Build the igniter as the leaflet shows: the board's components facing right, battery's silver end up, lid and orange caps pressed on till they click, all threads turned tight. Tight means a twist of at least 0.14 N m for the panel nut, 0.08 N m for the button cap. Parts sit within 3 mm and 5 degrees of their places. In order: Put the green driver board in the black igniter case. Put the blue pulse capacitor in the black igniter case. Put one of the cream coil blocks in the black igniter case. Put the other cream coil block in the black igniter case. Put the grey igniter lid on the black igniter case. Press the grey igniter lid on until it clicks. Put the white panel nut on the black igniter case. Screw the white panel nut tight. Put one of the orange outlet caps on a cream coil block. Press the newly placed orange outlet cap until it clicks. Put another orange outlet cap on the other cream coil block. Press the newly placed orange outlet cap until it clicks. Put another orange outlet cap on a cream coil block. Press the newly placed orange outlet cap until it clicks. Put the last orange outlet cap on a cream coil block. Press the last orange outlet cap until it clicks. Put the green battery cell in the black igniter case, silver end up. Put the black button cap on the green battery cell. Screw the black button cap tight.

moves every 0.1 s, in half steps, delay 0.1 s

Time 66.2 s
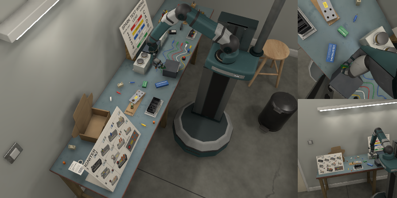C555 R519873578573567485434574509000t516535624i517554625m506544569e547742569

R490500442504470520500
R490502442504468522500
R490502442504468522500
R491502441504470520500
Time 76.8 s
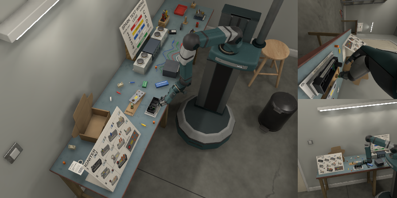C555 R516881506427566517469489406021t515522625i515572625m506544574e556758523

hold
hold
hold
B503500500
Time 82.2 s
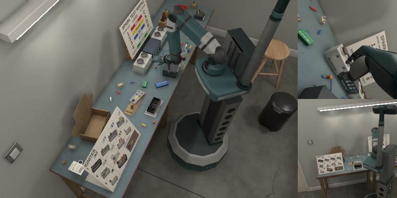C555 R515873595492590542411475537022t515521625i515572625m506544574e541743574

R591496580475556517500
R593498579475556519500
R593500579476558519500
R594500577478558522500
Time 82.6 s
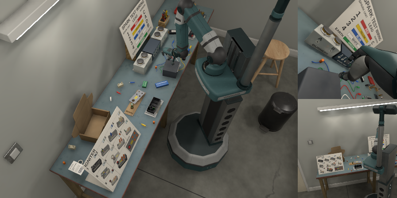C555 R534873610493596527438475574022t515521625i515572625m506544574e557740584

R596504578480558523500
R596508578481556523500
R597512576484556522500
R595518573484554522500
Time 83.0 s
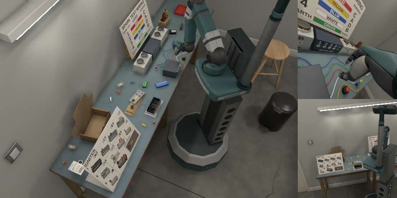C555 R552874625485598516478481596022t515521625i515572625m506544574e572740591

R596522571485554525500
R596526571487554525500
R594528571490550524500
R586526564491544520500
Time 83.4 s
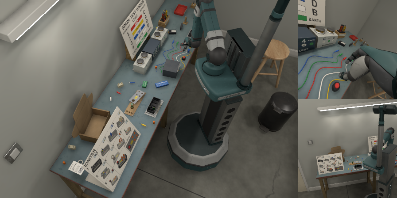C555 R571879640472595514519492598022t515521625i515572625m506544574e586745597

R575524553493538519500
R548530538495526513500
R522534522498512506500
R509522511
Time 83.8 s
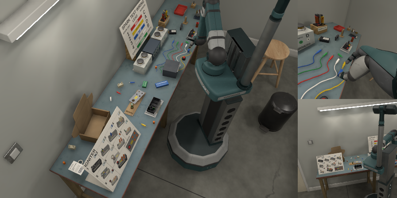C555 R582885650465592516542500591022t515521625i515572625m506544574e593752600

hold
R503500499
hold
R500502500
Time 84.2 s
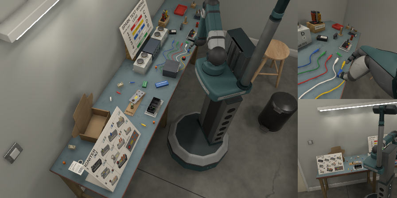C555 R583887651465592517543500590022t515521625i515572625m506544574e593753600

R501516503
R501530504499502502500
R498536506
R496536505
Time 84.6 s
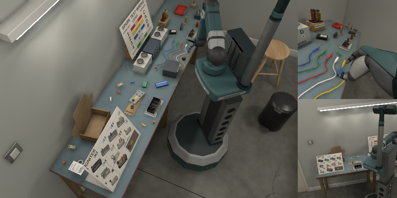C555 R583891651464592517543500590022t515521625i515572625m506544574e593758602

R495532502502500501500
R494528504
R495516502500498500500
hold
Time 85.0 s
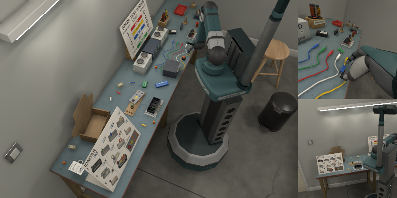C555 R582897652464592517543500590022t515521625i515572625m506544574e592763603

hold
Rt500507500i500495500
hold
Rt500507500i500495500
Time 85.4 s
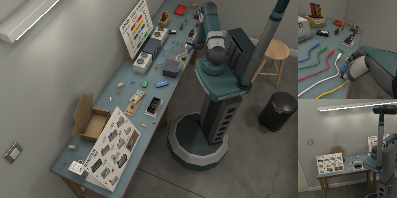C555 R582897652464592517543500590016t515526625i515569625m506544574e592763603

Rt500506500i500495500
Rt500505500i500495500
Rt500502499i500498499
Rt501505498i501496498m500500498
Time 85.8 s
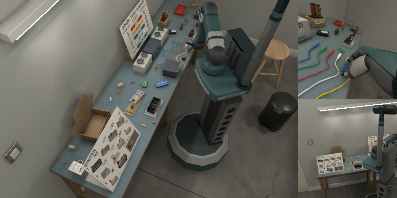C555 R582897652464592517543500590011t515529625i515567626m506544574e592763603

Rm500500497
Rt500507498i500494499m500500497
Rt500506499m500500497
hold
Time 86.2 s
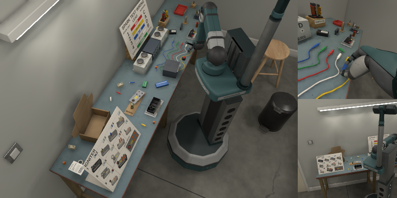C555 R582897652464592517543500590010t515530624i515567625m507544571e592763603

Ri501494499m500500497
hold
R500496500
R499478497
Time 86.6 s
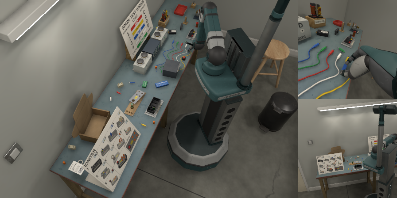C555 R582897652464592517543500590011t515529625i515566625m507544568e592763603

R496456488
R480450461500494500500
R462456432500490500500
R453460416500486500500
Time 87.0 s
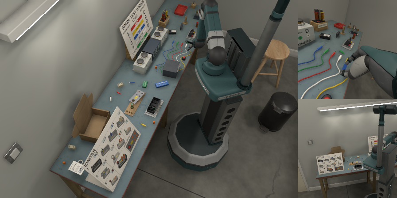C555 R578888644463592516539500592011t515529625i515566625m507544568e589753600

R448460410500486500500
R447462408500484500500
R447462408500482500500
R445464409500480500500
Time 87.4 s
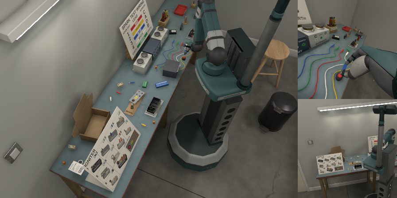C555 R568879625463592512529499596011t515529625i515566625m507544568e582745596

R443468406498480499500
R442474404498478499500
R440480405500474500500
R431488413500470500500
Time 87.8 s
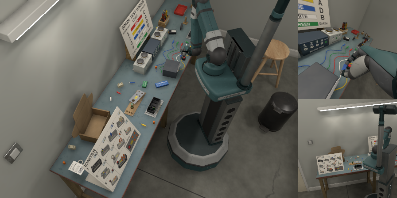C555 R557873605462592506512499599011t515529625i515566625m507544568e571740590

R421494422500468500500
R413498428499466502500
R408500430499464502500
R409502426498462499500
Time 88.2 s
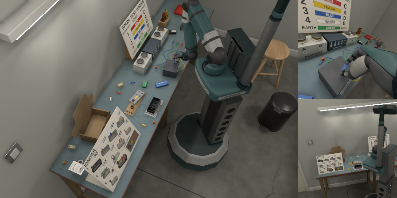C555 R540873589462592496488499599011t515529625i515566625m507544568e554740582

R413502421498462499500
R419500415500462500500
R425502411499464502500
R433504405499464502500
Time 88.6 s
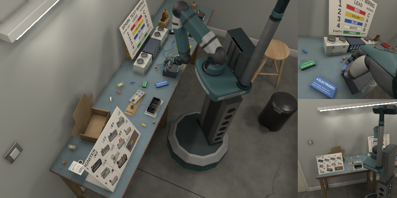C555 R524873572465593486461499592011t515529625i515566625m507544568e539740569

R442508399500462500500
R452510395500462500500
R461512391497464501500
R473516387497464501500
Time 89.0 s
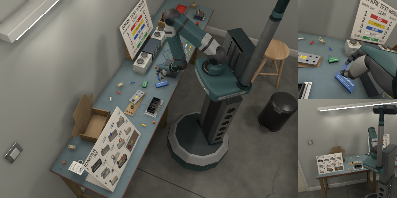C555 R514875551470593478438499579011t515529625i515566625m507544568e527743553

R482520386500462500500
R486522387500462500500
R486524387500462500500
R476524390498464499500
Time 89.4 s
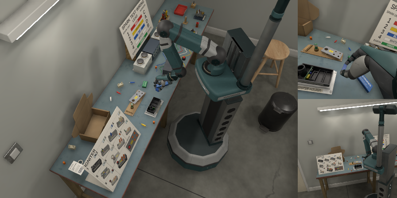C555 R512879528477593471419499559011t515529625i515566625m507544568e518749534

R463526398498466499500
R465532418500474500500
R472536442499482502500
R483542469
